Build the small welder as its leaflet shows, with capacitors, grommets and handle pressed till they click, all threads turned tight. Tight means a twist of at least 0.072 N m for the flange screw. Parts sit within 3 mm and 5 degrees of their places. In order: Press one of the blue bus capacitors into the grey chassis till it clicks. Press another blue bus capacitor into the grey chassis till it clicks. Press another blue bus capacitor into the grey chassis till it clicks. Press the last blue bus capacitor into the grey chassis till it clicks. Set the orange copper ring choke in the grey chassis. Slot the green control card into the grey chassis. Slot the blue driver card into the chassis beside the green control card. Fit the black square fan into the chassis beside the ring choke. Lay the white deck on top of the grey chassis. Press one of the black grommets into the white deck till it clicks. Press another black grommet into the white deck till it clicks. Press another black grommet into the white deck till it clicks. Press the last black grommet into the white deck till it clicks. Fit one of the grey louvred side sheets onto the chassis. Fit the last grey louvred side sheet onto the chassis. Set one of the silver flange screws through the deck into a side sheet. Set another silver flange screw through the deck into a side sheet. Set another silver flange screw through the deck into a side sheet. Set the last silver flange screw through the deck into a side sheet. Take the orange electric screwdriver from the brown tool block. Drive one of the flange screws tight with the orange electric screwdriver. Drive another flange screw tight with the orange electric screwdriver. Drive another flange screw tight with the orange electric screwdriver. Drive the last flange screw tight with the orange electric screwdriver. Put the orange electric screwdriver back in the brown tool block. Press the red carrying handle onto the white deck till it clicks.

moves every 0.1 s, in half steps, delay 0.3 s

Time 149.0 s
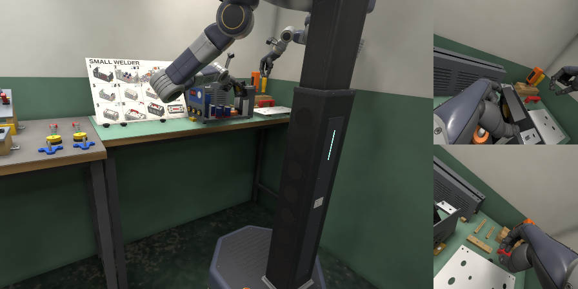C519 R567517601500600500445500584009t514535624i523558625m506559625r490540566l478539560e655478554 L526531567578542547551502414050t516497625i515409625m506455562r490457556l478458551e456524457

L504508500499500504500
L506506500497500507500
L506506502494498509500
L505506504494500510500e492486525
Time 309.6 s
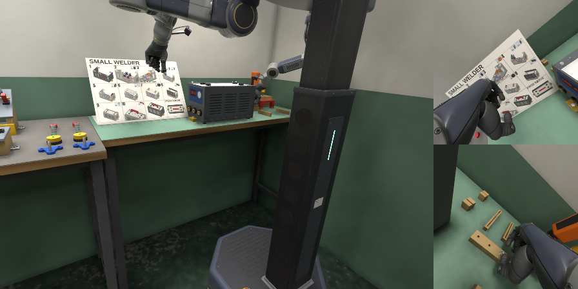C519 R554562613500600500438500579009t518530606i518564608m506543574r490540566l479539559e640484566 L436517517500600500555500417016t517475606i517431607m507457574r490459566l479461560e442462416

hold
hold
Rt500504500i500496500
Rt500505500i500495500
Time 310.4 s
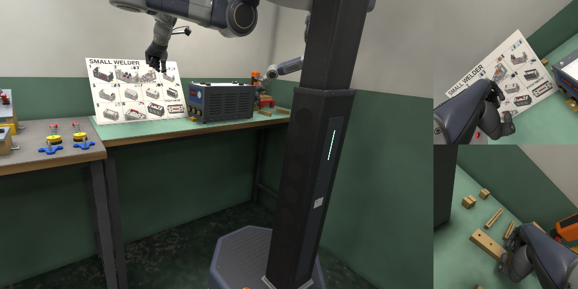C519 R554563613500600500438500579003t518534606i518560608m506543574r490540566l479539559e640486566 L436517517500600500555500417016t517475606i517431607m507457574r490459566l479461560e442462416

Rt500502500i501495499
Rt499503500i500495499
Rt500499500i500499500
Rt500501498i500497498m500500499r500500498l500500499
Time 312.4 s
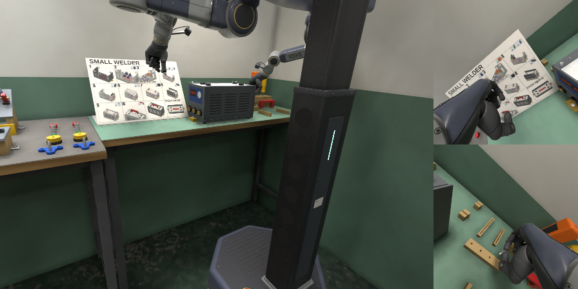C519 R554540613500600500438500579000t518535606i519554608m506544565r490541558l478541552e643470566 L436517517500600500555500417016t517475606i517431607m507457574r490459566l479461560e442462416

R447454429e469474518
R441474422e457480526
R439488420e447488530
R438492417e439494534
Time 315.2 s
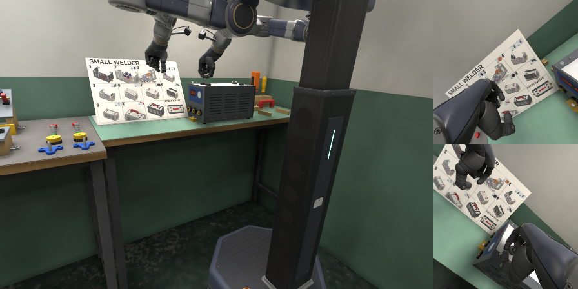C519 R485521523500600500438500579000t518535606i519554608m506544564r490541558l478541552e549459563 L436517517500600500555500417016t517475606i517431607m507457574r490459566l479461560e442462416

hold
hold
R504498500
hold
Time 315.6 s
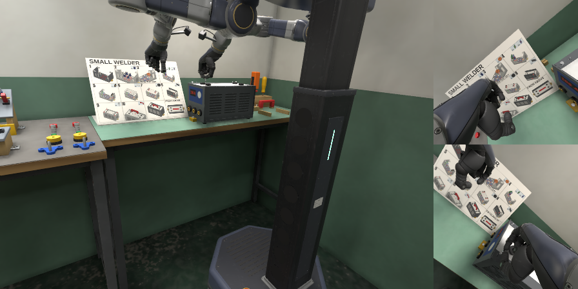C519 R485521523500600500438500579000t518536606i519554608m506544564r490542558l478541552e549460564 L436517517500600500555500417016t517475606i517431607m507457574r490459566l479461560e442462416

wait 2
R506502502
R505506504
R505510504
R504512501
R503510499
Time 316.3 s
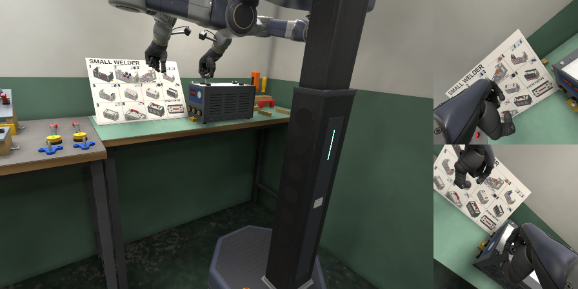C519 R486521523500600500438500579000t518536606i519554608m506544564r490542558l478541552e550460564 L436517517500600500555500417016t517475606i517431607m507457574r490459566l479461560e442462416

R503508499
hold
R504502500
R503502499
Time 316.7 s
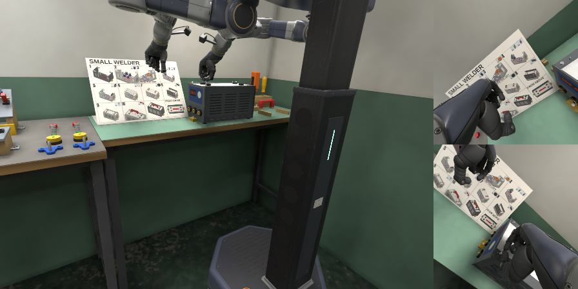C519 R486524524500600500438500579000t518536606i519554608m506544564r490542558l478541552e550461564 L436517517500600500555500417016t517475606i517431607m507457574r490459566l479461560e442462416

R503502499
hold
R504504501
hold
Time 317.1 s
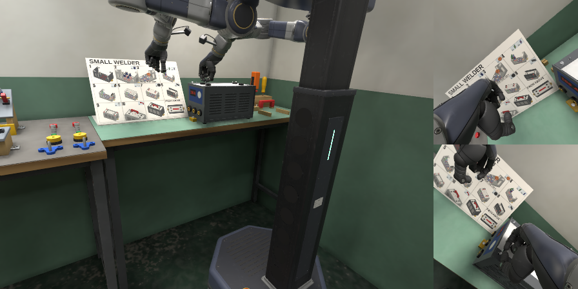C519 R486524523500600500438500579000t518536606i519554608m506544564r490542558l478541552e550462564 L436517517500600500555500417016t517475606i517431607m507457574r490459566l479461560e442462416

hold
R503498499
hold
hold
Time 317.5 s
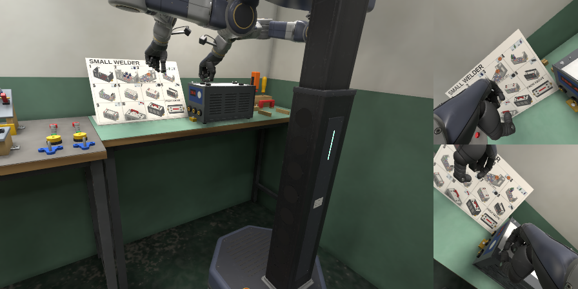C519 R486525524500600500438500579000t518536606i519554608m506544564r490542558l478541552e550462564 L436517517500600500555500417016t517475606i517431607m507457574r490459566l479461560e442462416

R503496499
R503490499
R503486499e501486498
R504484500
R503484499
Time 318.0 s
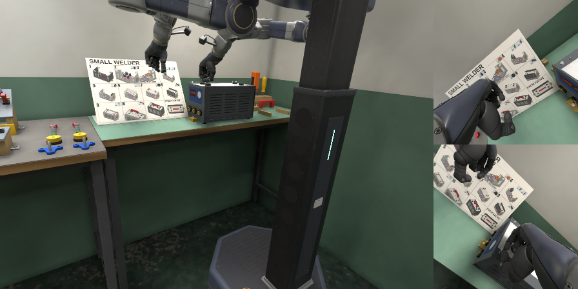C519 R486524524500600500438500579000t518536606i519554608m506544564r490542558l478541552e550462564 L436517517500600500555500417016t517475606i517431607m507457574r490459566l479461560e442462416

R502484501
hold
R503500499
R503504499
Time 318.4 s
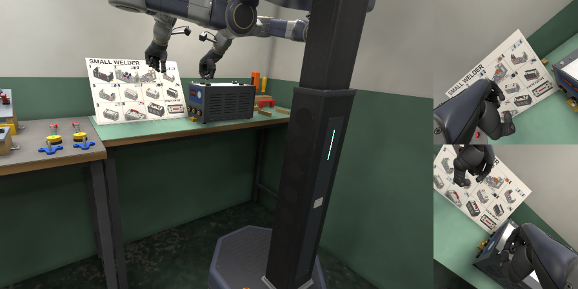C519 R486521523500600500438500579000t518536606i519554608m506544564r490542558l478541552e550459564 L436517517500600500555500417016t517475606i517431607m507457574r490459566l479461560e442462416

hold
hold
hold
hold
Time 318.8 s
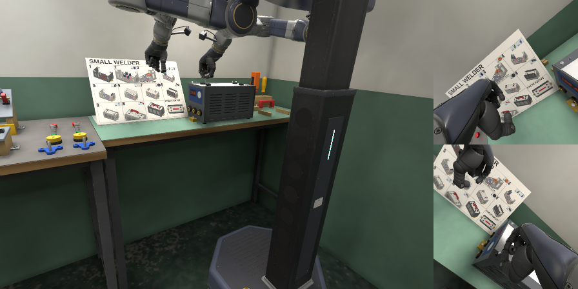C519 R486521524500600500438500579000t518536606i519554608m506544564r490542558l478541552e550459564 L436517517500600500555500417016t517475606i517431607m507457574r490459566l479461560e442462416

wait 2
R504502500
R505506498
R503510499
R503510499
R503508499
R503506499
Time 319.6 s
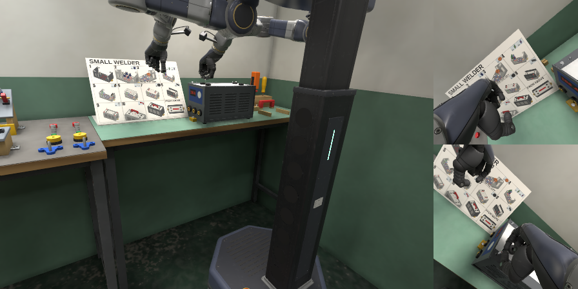C519 R486522523500600500438500579000t518536606i519554608m506544564r490542558l478541552e550460564 L436517517500600500555500417016t517475606i517431607m507457574r490459566l479461560e442462416

R504504500
R504504500
hold
R503502499
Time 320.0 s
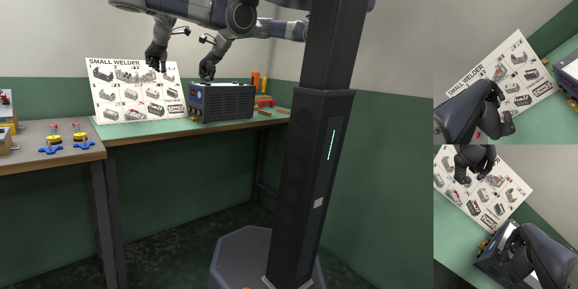C519 R486524523500600500438500579000t518536606i519554608m506544564r490542558l478541552e550461564 L436517517500600500555500417016t517475606i517431607m507457574r490459566l479461560e442462416

hold
hold
hold
R502500501
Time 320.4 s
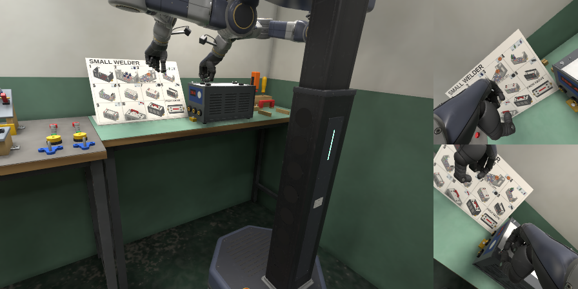C519 R486525523500600500438500579000t518536606i519554608m506544564r490542558l478541552e550462564 L436517517500600500555500417016t517475606i517431607m507457574r490459566l479461560e442462416

R502502501
hold
hold
R503496499
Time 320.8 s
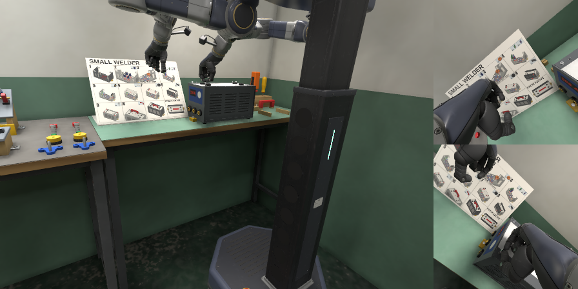C519 R486525524500600500438500579000t518536606i519554608m506544564r490542558l478541552e550462564 L436517517500600500555500417016t517475606i517431607m507457574r490459566l479461560e442462416

R503492499
R503486499
R504484500
R504482500
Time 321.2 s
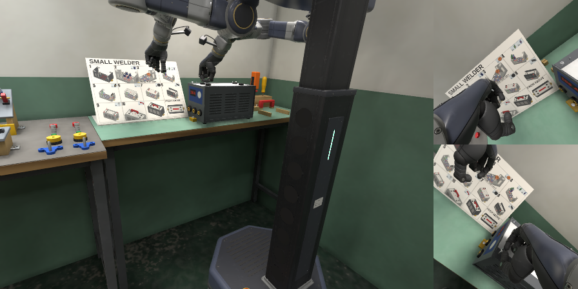C519 R486525524500600500438500579000t518536606i519554608m506544564r490542558l478541552e550462564 L436517517500600500555500417016t517475606i517431607m507457574r490459566l479461560e442462416

R503484499
hold
hold
R503502499
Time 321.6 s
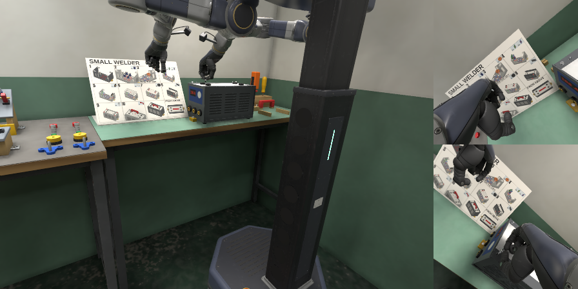C519 R486521523500600500438500579000t518536606i519554608m506544564r490542558l478541552e550460564 L436517517500600500555500417016t517475606i517431607m507457574r490459566l479461560e442462416

hold
hold
hold
hold
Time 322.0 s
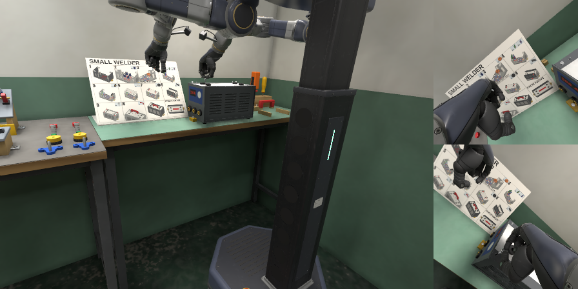C519 R486521523500600500438500579000t518536606i519554608m506544564r490542558l478541552e550460564 L436517517500600500555500417016t517475606i517431607m507457574r490459566l479461560e442462416

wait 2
R504502501e502494501
R505506504
R505508504
R504508501
R503506499
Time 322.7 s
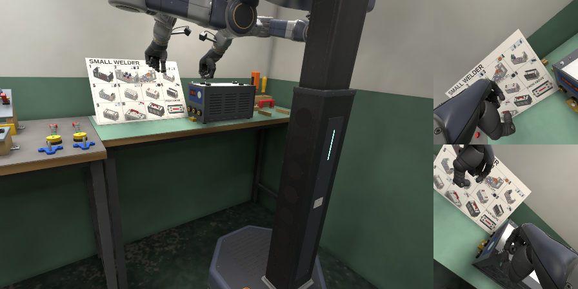C519 R486522524500600500438500579000t518536606i519554608m506544564r490542558l478541552e550460564 L436517517500600500555500417016t517475606i517431607m507457574r490459566l479461560e442462416

R503506499
R503506499
R503504499
R503502499
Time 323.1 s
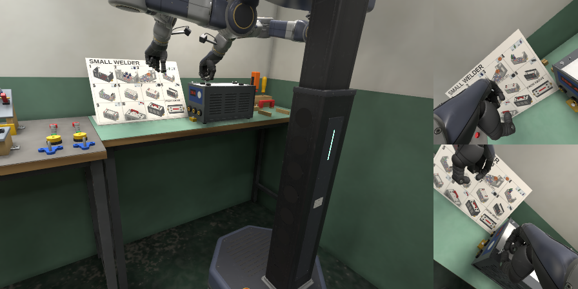C519 R486524524500600500438500579000t518536606i519554608m506544564r490542558l478541552e550461565 L436517517500600500555500417016t517475606i517431607m507457574r490459566l479461560e442462416

hold
R504500500
R504500500
hold
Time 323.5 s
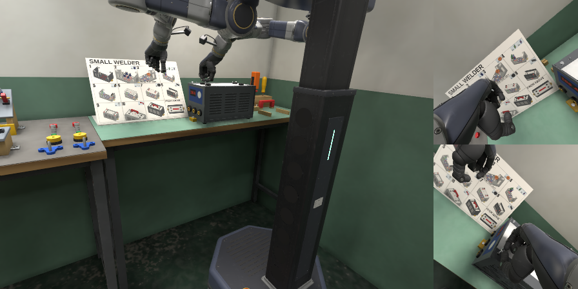C519 R486525524500600500438500579000t518536606i519554608m506544564r490542558l478541552e550461564 L436517517500600500555500417016t517475606i517431607m507457574r490459566l479461560e442462416

R503500499
hold
hold
R503500499
hold
hold
R502500501
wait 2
R503500499
R503502499
hold
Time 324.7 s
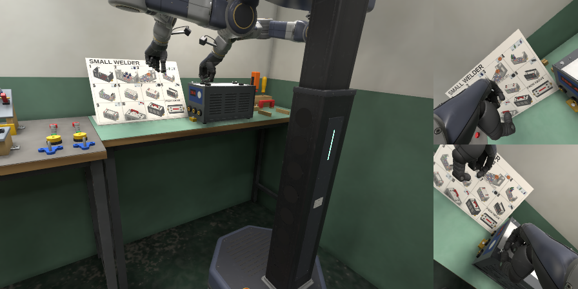C519 R486525524500600500438500579000t518536606i519554608m506544564r490542558l478541552e550462565 L436517517500600500555500417016t517475606i517431607m507457574r490459566l479461560e442462416

hold
hold
R504500500
R504502500
hold
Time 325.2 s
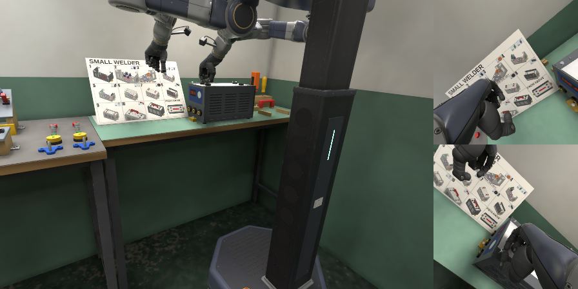C519 R486526524500600500438500579000t518536606i519554608m506544564r490542558l478541552e550462565 L436517517500600500555500417016t517475606i517431607m507457574r490459566l479461560e442462416

hold
hold
hold
R503500499
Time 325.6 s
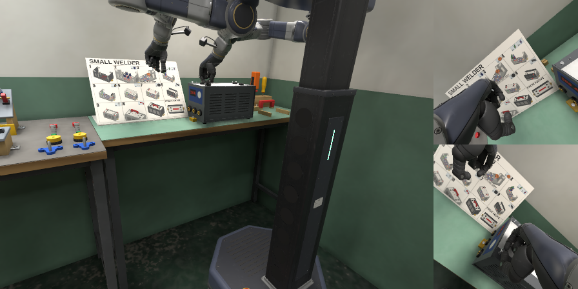C519 R486526524500600500438500579000t518536606i519554608m506544564r490542558l478541552e550462565 L436517517500600500555500417016t517475606i517431607m507457574r490459566l479461560e442462416

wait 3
R503500499
R505502498
R505502498
R505502498
R503504497
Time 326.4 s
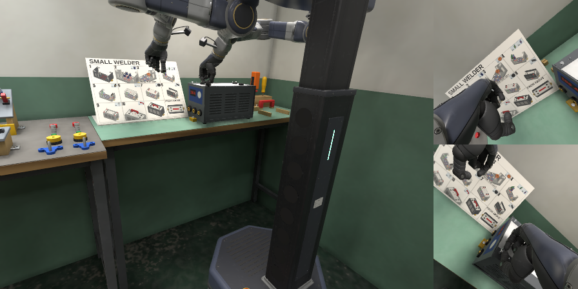C519 R486527524500600500438500579000t518536606i519554608m506544564r490542558l478541552e550463565 L436517517500600500555500417016t517475606i517431607m507457574r490459566l479461560e442462416

hold
Ri500496498
hold
hold
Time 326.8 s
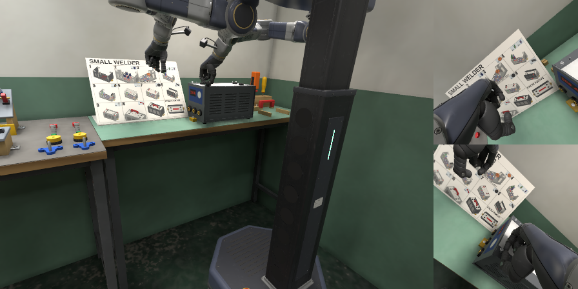C519 R486527524500600500438500579000t518538606i519552607m506544564r490542558l478541552e550463564 L436517517500600500555500417016t517475606i517431607m507457574r490459566l479461560e442462416

Rt500501500i500499500
Rt500499500i500501500
Rt500498500i500503500
R503500499t500496500i500504500
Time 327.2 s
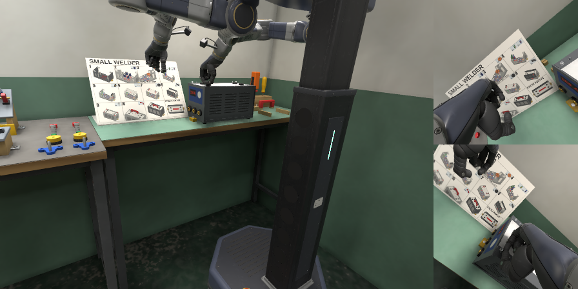C519 R486527524500600500438500579000t518538605i519551607m506544564r490542558l478541552e550463564 L436517517500600500555500417016t517475606i517431607m507457574r490459566l479461560e442462416

R503500499t500495502i499505500
Rt500492501i498509500m500500503r500500502l500500502
Rt500493501i499508500m500499506r500500503
Rt500498500m500499506r500500504l501499505
